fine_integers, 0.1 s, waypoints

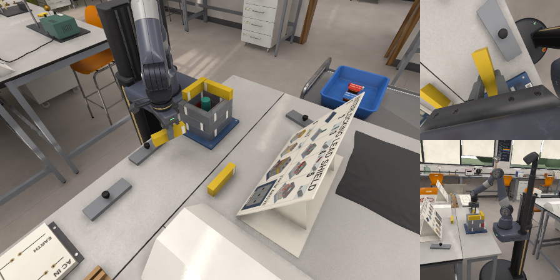R 345 -243 92, -1 0 -100, -95 30 1, 25. Base. Camera 820 -595 644, -44 54 -72, 79 61 -3
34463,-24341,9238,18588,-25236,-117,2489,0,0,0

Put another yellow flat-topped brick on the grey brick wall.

34504,-19172,16220,11468,-29133,7,0,11,31,-1
